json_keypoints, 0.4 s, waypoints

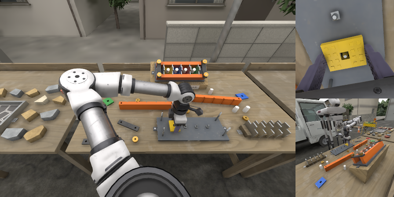R 584 -142 45, 0 0 -100, -100 0 0, 63. Base. Head 0 45. Camera 251 0 573, 71 0 -71, 0 -100 0
{"arm": {"points": [584.6, -142.8, 165.0, 626.0, -142.5, 44.9, 542.9, -142.4, 45.0]}, "base": [0.0, 0.0, 0.000], "head": [0.000, 0.786]}

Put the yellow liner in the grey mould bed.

{"arm": {"points": [584.5, -142.8, 155.4, 623.4, -142.6, 35.3, 545.3, -142.5, 35.4]}, "base": [-0.2, 0.1, 0.000]}
